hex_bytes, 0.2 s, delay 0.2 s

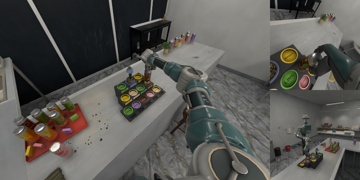R 110 522 703, -2 100 0, 49 1 87, 51, tips 15 14 124, 24 80 126, 6 79 125, -10 42 56, -22 42 51. Base. Head -28 46. Camera 719, 0 72 69, 100 0 0

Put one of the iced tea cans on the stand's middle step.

80380083F8008008009FB800800800800800800800800800800800800800800800800800800800800
